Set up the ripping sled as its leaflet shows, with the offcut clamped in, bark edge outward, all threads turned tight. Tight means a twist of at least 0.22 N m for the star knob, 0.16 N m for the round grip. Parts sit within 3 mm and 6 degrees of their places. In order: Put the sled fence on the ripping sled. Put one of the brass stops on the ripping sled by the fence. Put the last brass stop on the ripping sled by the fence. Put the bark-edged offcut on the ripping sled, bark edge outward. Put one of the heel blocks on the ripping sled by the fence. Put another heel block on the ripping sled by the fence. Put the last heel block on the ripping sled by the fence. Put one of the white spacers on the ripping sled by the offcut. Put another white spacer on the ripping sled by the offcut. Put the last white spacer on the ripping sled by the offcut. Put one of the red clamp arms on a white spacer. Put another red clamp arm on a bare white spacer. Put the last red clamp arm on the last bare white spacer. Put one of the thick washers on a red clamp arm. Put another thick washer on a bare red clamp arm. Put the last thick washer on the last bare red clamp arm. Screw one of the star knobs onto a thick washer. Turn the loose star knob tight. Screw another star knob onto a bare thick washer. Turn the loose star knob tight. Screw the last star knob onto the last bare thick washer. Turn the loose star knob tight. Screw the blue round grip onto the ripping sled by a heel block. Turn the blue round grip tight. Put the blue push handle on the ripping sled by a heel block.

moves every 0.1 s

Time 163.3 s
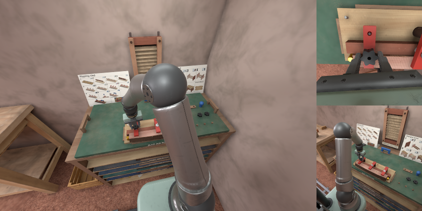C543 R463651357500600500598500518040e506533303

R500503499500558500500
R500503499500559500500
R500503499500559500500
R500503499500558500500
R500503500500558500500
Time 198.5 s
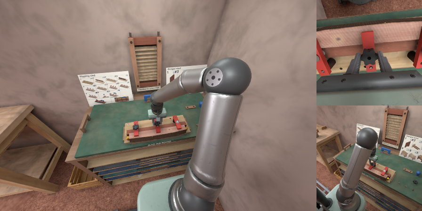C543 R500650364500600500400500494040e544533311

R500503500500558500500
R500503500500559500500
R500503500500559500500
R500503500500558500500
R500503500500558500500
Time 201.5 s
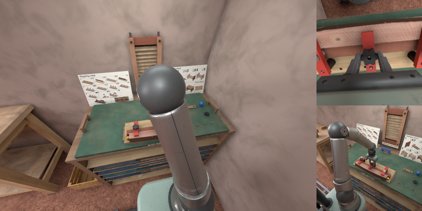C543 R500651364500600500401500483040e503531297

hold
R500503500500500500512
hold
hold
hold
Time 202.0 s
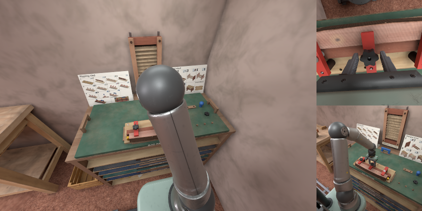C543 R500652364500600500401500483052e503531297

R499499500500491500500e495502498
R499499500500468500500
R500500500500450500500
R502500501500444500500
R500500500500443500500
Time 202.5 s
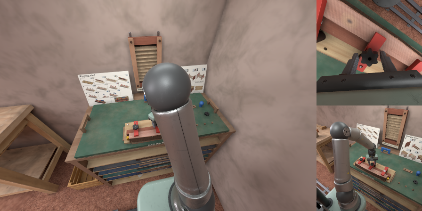C543 R500651364500600500440500420052e506531298

R499500500500442500500
R500499500499442500500
R500499500499443500500
R500500500500443501500
R500500500500442501500
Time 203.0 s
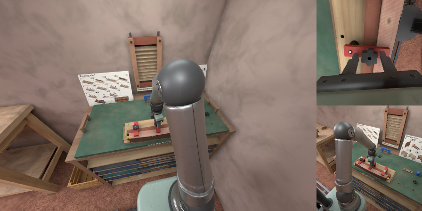C543 R500651364500600500544500410052e513529300

R500500500500442500500
R500500500500443500500
R500500500500443500500
R500500500500442500500
R500500500500442500500
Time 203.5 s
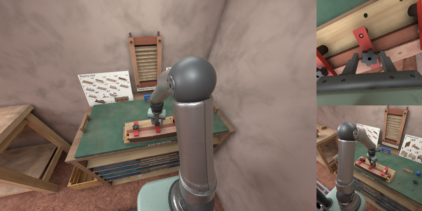C543 R500651364500600500600500499052e519529301

R500500500500443500500
R500500500500443500500
R500500500500443500500
R500500500500443500500
R500500500500442500500
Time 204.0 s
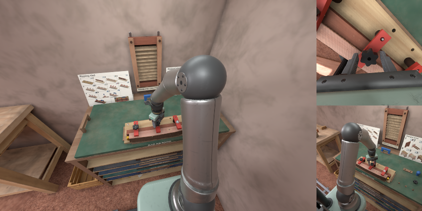C543 R500651364500600500547500588052e525529303

R501500500500442500500
R500500500500443500500
R500500500500443500500
R500499500500442500500
R500499500500442500500
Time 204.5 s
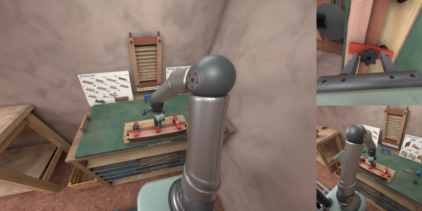C543 R500650364500600500442500582052e531530305

R500500500500443500500
R500501500500443500500
R500500500500442500500
R500500500500442500500
R500500500500443500500
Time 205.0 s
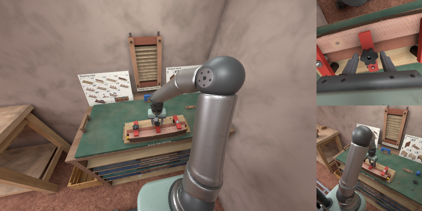C543 R500651364500600500401500485052e538531308

R500500500500452500500
R500500500500474500500e512503504
hold
R500500500
R500500500500500500500
hold
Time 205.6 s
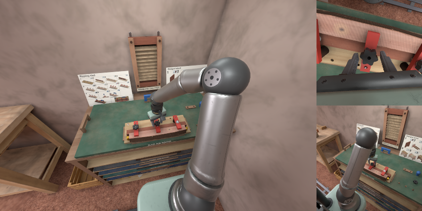C543 R500651364500600500412500453052e543532310

R500500500
R500500500500500500460
R500500500500500500460
R500500500500500500460
R500500500500501500490
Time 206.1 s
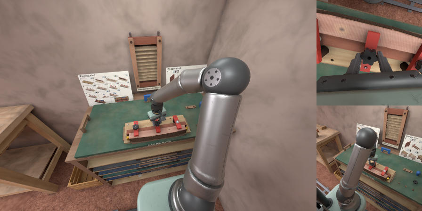C543 R500650364500600500412500453039e543532310

R500500500500510500490
R500500500500531500490
R500500500500550500500
R500500500500557500500
R500500500500557500500
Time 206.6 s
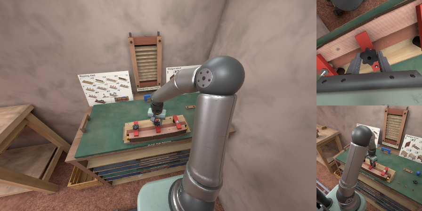C543 R500651364500600500404500527039e538531308

R500500500500557500500
R500500500500558500500
R499500500500558500500
R499500500501558500500
R499500500501557500500
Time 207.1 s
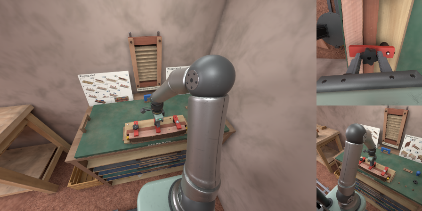C543 R500651363500600500481500598039e530529305

R499500500500557500500
R499500500500558500500
R499500501501558500500
R499500501501557500500
R499500501501557500500
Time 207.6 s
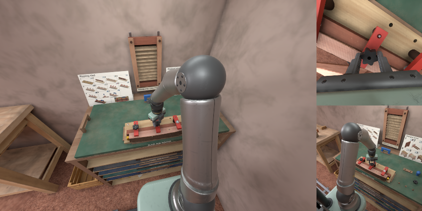C543 R500651363500600500579500562039e525529303

R499500501501558500500
R500500501500558500500
R500500501500557500500
R500500501501557500500
R500500501500558499500
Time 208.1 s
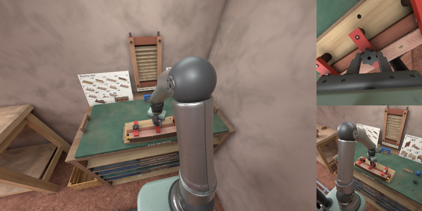C543 R500651363500600500591500458039e519529301

R500500501500558499500
R500500501500557499500
R500500501500557499500
R500500501500558499500
R500500500500558499500
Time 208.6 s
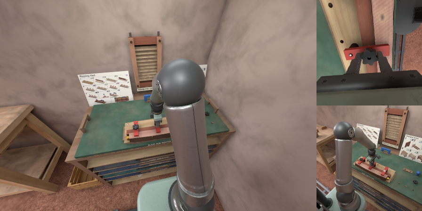C543 R500651363500600500504500400039e513529300

R500500500500558499500
R500500500500558500500
R500500500500557500500
R500500500499557500500
R500500500499558500500
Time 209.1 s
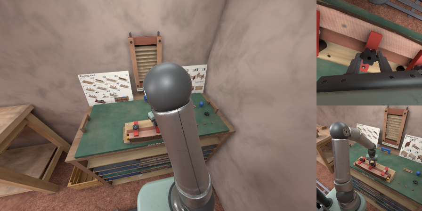C543 R500651364500600500413500451039e507530298

R500500500499549500500e479505495
R500500500500526500500
hold
hold
R500500500500500500513
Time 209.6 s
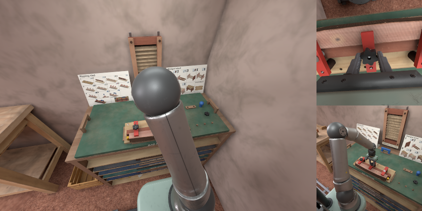C543 R500651364500600500401500484039e501532296

hold
hold
hold
R500500500500498500500
R500500500500480500500
R500500500500457500500
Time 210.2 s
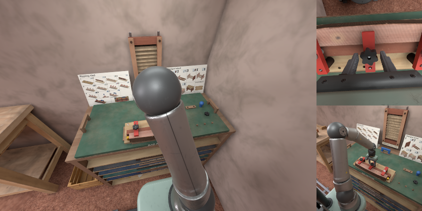C543 R500651364500600500404500471052e502531296

R501500500500445500500
R500500500500443500500
R500500500499442500500
R500500500499442500500
R500500500500443500500
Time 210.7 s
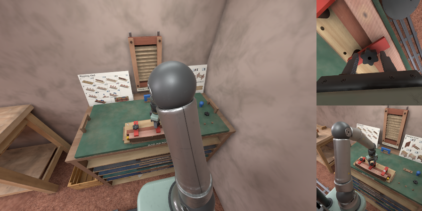C543 R500651364500600499480499402052e510530299

R500500499500443500500
R500500500500442500500
R500500500500442500500
R500500500500443500500
R500500500500443500500
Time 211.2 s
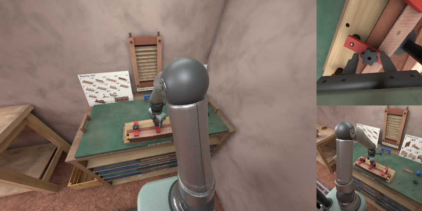C543 R500651364501600500578500437052e516529300

R500500500499442500500
R500499500499442500500
R500500500500443500500
R500500500500443501500
R500500500500443500500
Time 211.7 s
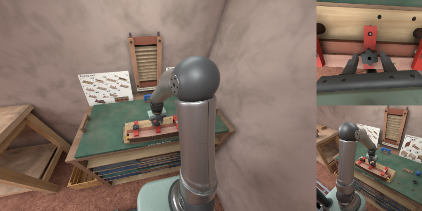C543 R500651363500600500591500541052e522529302

R500500500500442500500
R500500500500442500500
R501500500500443500500
R500500500500443500500
R500500500500442500500
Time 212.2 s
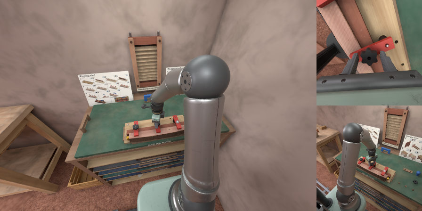C543 R500651363500600500505500600052e528529304

R500500500500442500500
R500500500500443500500
R500500500500443500500
R500500500500443500500
R500500500500442500500
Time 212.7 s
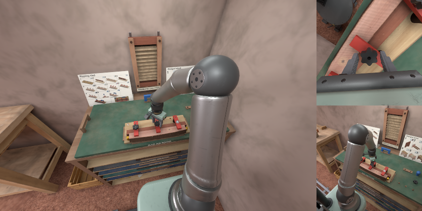C543 R500651363500600500413500550052e534530307

R500500500500442500500
R500500500500442500500
R500501500500444500500
R500501500500463500500
R500500500500486500500
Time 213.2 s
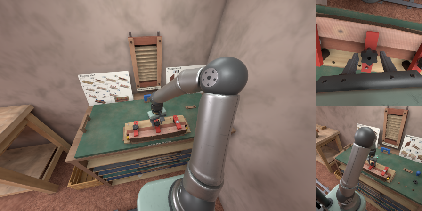C543 R500651364500600500410500455052e541532310

hold
hold
R500500500500500500460
R500500500500500500460
R500500500500500500460
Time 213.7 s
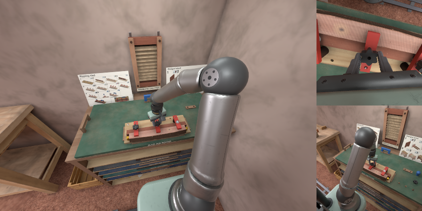C543 R500651364500600500412500453040e541532310

hold
R500500500500502500500
R500500500500520500500
R500500500500543500500
R500500500500555500500
R500500500500557500500
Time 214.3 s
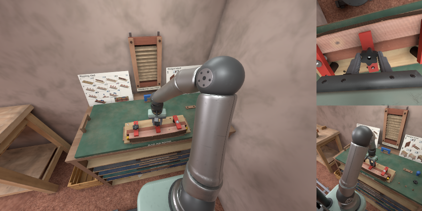C543 R500651364500600500400500506040e537531308

R500500500500557500500
R500500500500558500500
R500500500500558500500
R499500500500558500500
R499500500500557500500
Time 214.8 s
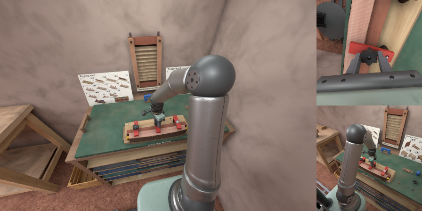C543 R500651364500600500460500592040e530530305

R499500500500557500500
R499500500500557500500
R499500501500558500500
R499500501500558500500
R499500501500557500500
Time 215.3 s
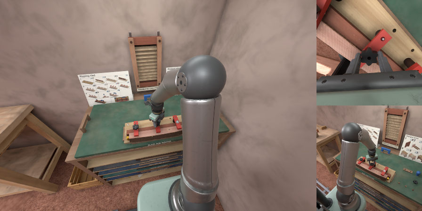C543 R500651363500600500563500577040e524529303

R499500501500557500500
R500500501500558499500
R500500501500558499500
R500500501500558499500
R500500501500558499500
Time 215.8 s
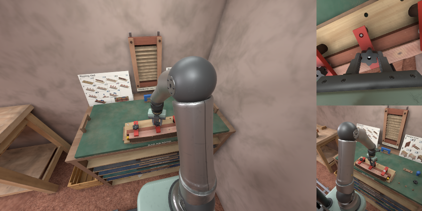C543 R500651363500600500598500479040e519529301

R500500501500557499500
R500500501500557499500
R500500501500558499500
R500500501500558500500
R500500500499557500500
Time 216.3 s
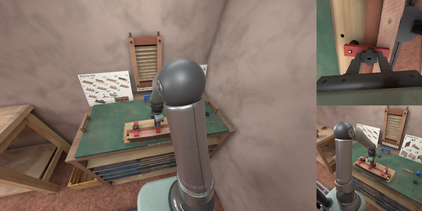C543 R500651363500600500526500403040e513529300

R500500500499558500500
R500500500499558500500
R500500500499558500500
R500500500499558500500
R500500500499558500500
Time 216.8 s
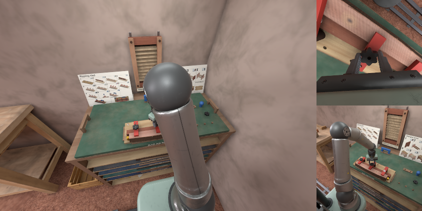C543 R500651364500600500425500434040e506531297

R500500500499556500500
R500500500500537500500e485504497
R500500500500514500500
hold
hold
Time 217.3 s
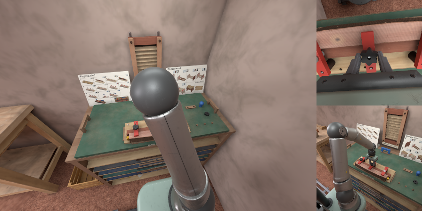C543 R500651364500600500401500483040e500532296

R500500500500500500513
hold
hold
hold
R500500500500491500500
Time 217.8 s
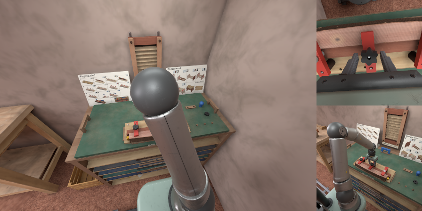C543 R500651364500600500401500483053e500532296

R500500500500468500500
R500500500500450500500
R500500500500444500500
R500500500500442501500
R500500500500442500500
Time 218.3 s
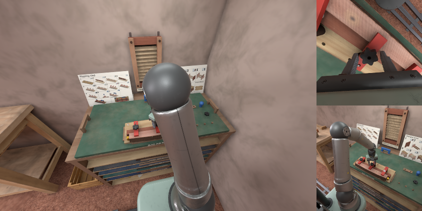C543 R500651364500600500449500414053e507530298

R500500500500443500500
R500500500500442500500
R501500500500442500500
R500500500499443500500
R500500500499443500500
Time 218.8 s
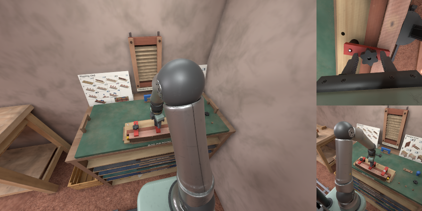C543 R500651364500600500554500416053e514530300

R500500500500442500500
R500500500500442500500
R500500500500443500500
R500500500500443500500
R500500499500442500500
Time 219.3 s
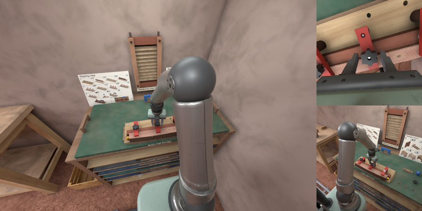C543 R500651364500600500600500509053e520529302

R500500500500442500500
R500500500500443500500
R500500500500443500500
R500500500500443500500
R500500500499443500500
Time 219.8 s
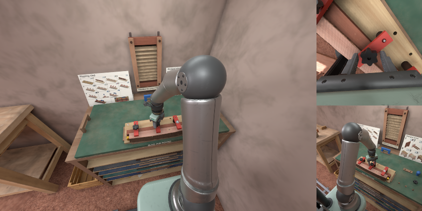C543 R500651363500600501537499593053e526529304

R500500500500442500500
R500500500500442500500
R500500500500442500500
R500500501500443500500
R500500500500443500500
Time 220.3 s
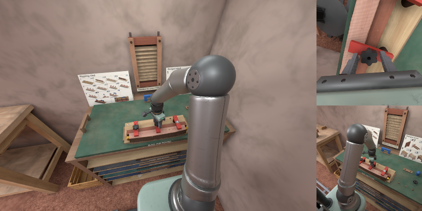C543 R500651364500600500434500575053e532530306

R500500500500442500500
R500500500500442500500
R500500500500443500500
R500501499500443500500
R500501500500451500500
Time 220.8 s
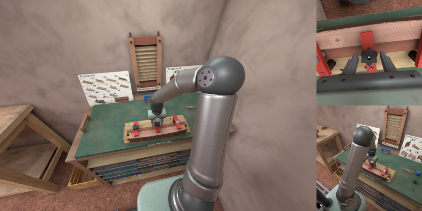C543 R500651363500600500403500475053e540532309

R500500500500474500500
hold
hold
hold
R500500500500500500460
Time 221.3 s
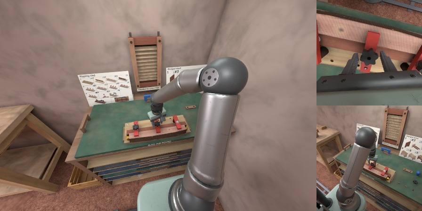C543 R500651363500600500412500453053e542532310

R500500500500500500460
R500500500500500500460
R500500500500500500490
R500500500500509501490
R500500500500532501490
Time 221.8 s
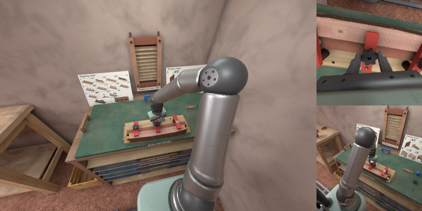C543 R500651363500600500407500464040e541532310

R500500500500550500500
R500500500500557500500
R500500500500558500500
R500500500500558500500
R500500500500557500500
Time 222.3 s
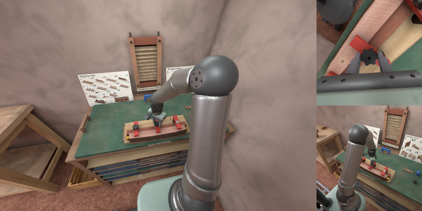C543 R500652363500600500425500566040e534530307

R500500500500557500500
R500500500500558500500
R500500500500558500500
R500500500500557500500
R500500501500557500500
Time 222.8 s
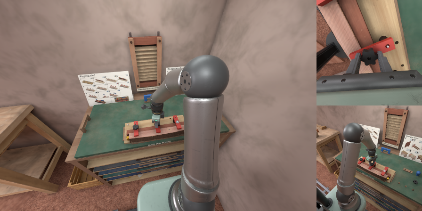C543 R500652363500600500524500597040e527529305

R500500501500558500500
R500500501501558500500
R500500501501557500500
R500500501500557500500
R500500501500558500500
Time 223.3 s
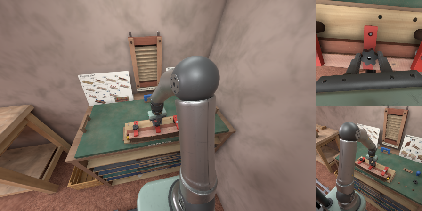C543 R500652363500600500597500523040e521529303

R500500501500558500500
R500500501500558499500
R500500501500557499500
R500500501500557500500
R500500501500558499500
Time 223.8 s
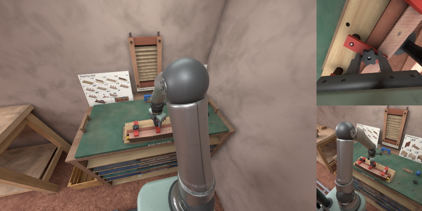C543 R500652363500600500564500423040e516529301

R500500501500558499500
R500500500500557500500
R500500500500558500500
R500500500499558500500
R500500500499558500500
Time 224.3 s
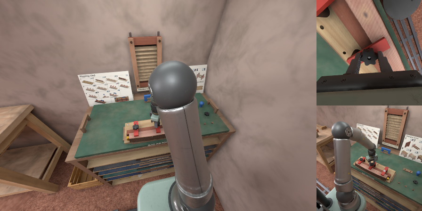C543 R500652363500600500461500408040e509530299

R500500500499558500500
R500500500499558500500
R500500500499558500500
R500500500500549500500e483505496
R500500500500527500500
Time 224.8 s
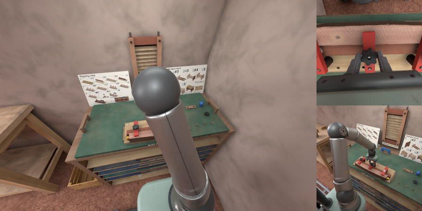C543 R500652363500600500402500480039e501532297

hold
hold
R500500500500502500516
hold
hold
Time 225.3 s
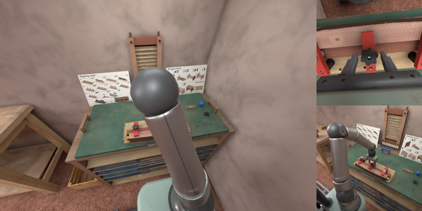C543 R500652364500600500401500483055e500532296

hold
hold
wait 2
R501493500e498499494
R503483501e498497489
R510478504500492500500e506494491
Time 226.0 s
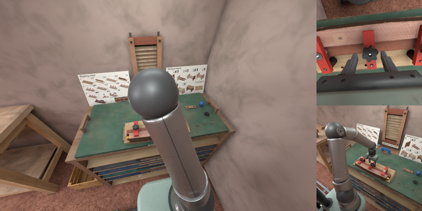C543 R501647364500600500402500482055e500532294

R519479507500483500500
R529486511500475500500
R535495513500469500500
R538500515500467500500
R539501515500466500500e520501517
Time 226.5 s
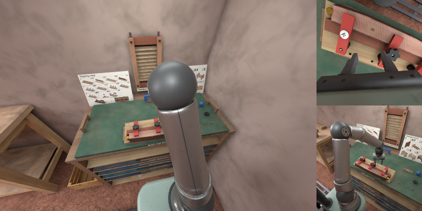C543 R519642371500600500425500434055e509530297

R540501515500466500500e520502517
R540501515500466500500
R539501515500466500500
R540501515500466500500
R540501516501466500500
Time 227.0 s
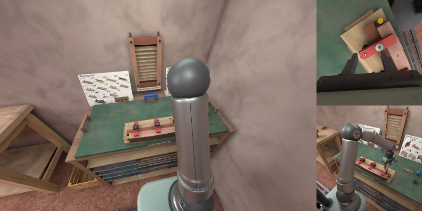C543 R541643379500600499480499402055e519532307

R539500516501465500500
R540501515500465499500
R540501515500466500500
R540501515500466500500
R540501515500466500500
